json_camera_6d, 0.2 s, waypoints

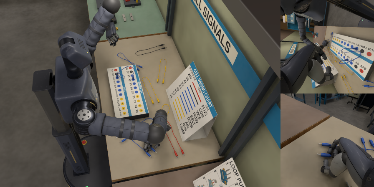R 77 341 1495, 21 86 46, -88 37 -30, 12, tips 18 28 106, 17 66 107, 6 44 74, -10 40 66, -21 39 60. L -155 -335 1644, 54 62 56, 22 -75 62, 14, tips 18 -27 106, 17 -67 108, 7 -44 74, -10 -41 66, -21 -39 59. Base. Camera 1385, 1 -61 -79
{"right": {"position": [0.077, 0.341, 1.495], "rotation": [0.427, 0.347, -0.835, -0.880, 0.370, -0.297], "gripper": 0.012, "thumb": [0.018, 0.028, 0.106], "index": [0.017, 0.066, 0.107], "middle": [0.006, 0.044, 0.074], "ring": [-0.010, 0.040, 0.066], "little": [-0.021, 0.039, 0.060]}, "left": {"position": [-0.155, -0.335, 1.644], "rotation": [-0.813, 0.213, 0.542, 0.218, -0.752, 0.622], "gripper": 0.014, "thumb": [0.018, -0.027, 0.106], "index": [0.017, -0.067, 0.108], "middle": [0.007, -0.044, 0.074], "ring": [-0.010, -0.041, 0.066], "little": [-0.021, -0.039, 0.059]}, "base": [0.000, 0.000, 0.000]}

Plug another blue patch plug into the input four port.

{"right": {"position": [0.077, 0.343, 1.496], "rotation": [0.434, 0.337, -0.836, -0.876, 0.376, -0.303], "gripper": 0.004, "thumb": [0.017, 0.032, 0.106], "index": [0.018, 0.060, 0.107], "middle": [0.006, 0.044, 0.073], "ring": [-0.010, 0.040, 0.066], "little": [-0.022, 0.039, 0.060]}, "left": {"position": [-0.154, -0.335, 1.644], "rotation": [-0.812, 0.215, 0.543, 0.218, -0.751, 0.623], "gripper": 0.013, "thumb": [0.018, -0.026, 0.107], "index": [0.017, -0.067, 0.108], "middle": [0.007, -0.043, 0.074], "ring": [-0.010, -0.041, 0.066], "little": [-0.021, -0.040, 0.059]}, "base": [0.000, 0.000, -0.001]}
